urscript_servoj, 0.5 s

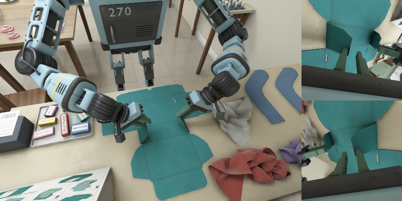R joints 71 27 -66 82 87 -61 40, 514 -31 75, -1 64 -76, 1 -76 -64, 23. L joints 65 37 -58 86 89 -66 34, 512 124 76, 0 -64 -77, 2 -77 64, 23. Torso joints 469. Base. Camera 805 -91 627, -57 16 -80, 23 97 2
servoj([1.2402, 0.4700, -1.1543, 1.4399, 1.5099, -1.0728, 0.7030]) # right
rq_move(202) # right
servoj([1.1406, 0.6447, -1.0036, 1.5050, 1.5595, -1.1594, 0.5854]) # left
rq_move(202) # left
set_torso([0.469])
set_base([0.000, 0.000, 0.0000])

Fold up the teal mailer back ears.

servoj([1.1897, 0.3940, -1.1714, 1.3245, 1.4796, -1.0184, 0.6362]) # right
rq_move(208) # right
servoj([1.0918, 0.5717, -1.0231, 1.4035, 1.5245, -1.0995, 0.5193]) # left
rq_move(208) # left
set_base([0.000, 0.000, -0.0001])
